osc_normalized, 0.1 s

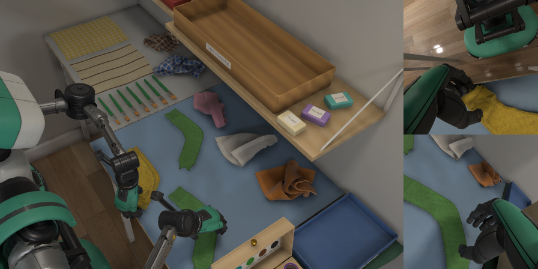R 463 -326 83, 0 0 -100, 99 11 0, 42, tips 15 18 124, 21 75 125, 4 76 125, -13 76 122, -27 78 109. L 365 -91 31, 52 19 -83, 77 32 55, 39, tips 15 -20 124, 21 -73 126, 4 -75 125, -12 -73 122, -28 -75 109. Base. Camera 144 -751 1092, 39 54 -75, 82 -58 1

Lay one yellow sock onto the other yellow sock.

[0.000, 0.000, 0.000, 0.000, 0.000, 0.000, 0.11, 0.000, 0.000, 0.000, 0.000, 0.000, 0.000, 0.000, 0.000, 0.000, 0.000, 0.000, 0.000, 0.000, 0.000, 0.000, 0.003, 0.002, -0.013, -0.020, 0.060, 0.063, 0.26, -0.006, 0.052, 0.006, 0.000, -0.022, 0.006, 0.006, -0.015, 0.000, 0.000, -0.018, 0.000, 0.000, -0.012, 0.000, 0.000, 0.000, 0.000]
